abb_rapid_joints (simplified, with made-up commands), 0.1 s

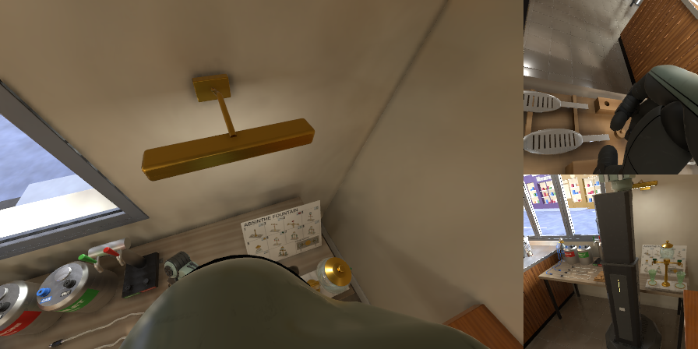R joints -39 -5 97 35 -106 -104, 225 252 118, -3 -4 -100, -87 50 0, 11, tips 22 35 129, 24 78 130, 8 52 90, -13 48 80. Torso joints 826. Base. Head -18 50. Camera 103 -24 1042, 61 -20 -77, -31 -95 0
MoveAbsJ [-39.0,-5.0,96.9,35.0,-106.4,-104.4], v10, fine, tool0;
g_MoveTo 10.8;
Set_thumb [22.5,35.1,128.7];
Set_index [23.7,77.9,130.1];
Set_middle [7.8,52.1,89.5];
Set_ring [-13.4,48.3,79.9];
Set_torso [826.4];
Set_base [0.0,0.0,0.0];
Set_head [-18.1,50.0];

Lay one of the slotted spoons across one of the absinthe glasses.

MoveAbsJ [-45.4,-2.1,91.9,34.7,-106.1,-108.0], v300, fine, tool0;
g_MoveTo 11.1;
Set_thumb [22.3,34.4,129.0];
Set_index [23.5,77.2,130.3];
Set_middle [7.8,52.2,89.9];
Set_ring [-13.4,48.1,80.0];
Set_base [-0.1,0.0,0.0];
Set_head [-18.1,50.1];
